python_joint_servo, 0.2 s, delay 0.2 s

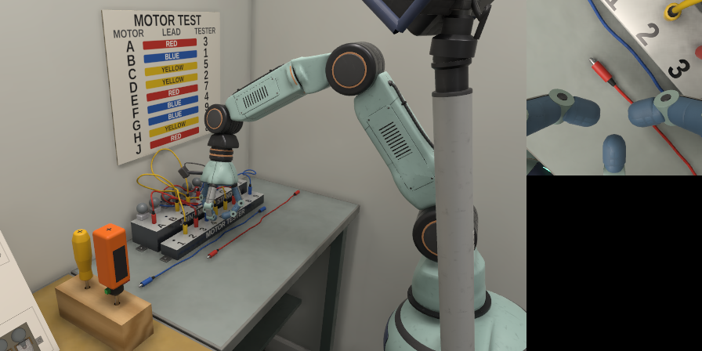R joints -5 20 91 15 62 72, 482 104 88, -8 24 -97, 26 -93 -25, 24, tips 0 -20 133, 17 10 133, -17 10 133. Torso joints 136. Base. Camera -106 853 587, 48 -79 -37, -85 -53 3
arm.servo_j([-0.088, 0.341, 1.584, 0.260, 1.088, 1.259])
arm.gripper.move(0.024)
arm.move_thumb(0.000, -0.020, 0.133)
arm.move_index(0.017, 0.010, 0.133)
arm.move_middle(-0.017, 0.010, 0.133)
torso.move(0.136)
base.move(0.000, 0.000, 0.000)

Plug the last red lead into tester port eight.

arm.servo_j([-0.076, 0.324, 1.738, 0.412, 0.913, 1.348])
arm.move_thumb(0.000, -0.021, 0.133)
arm.move_index(0.018, 0.010, 0.133)
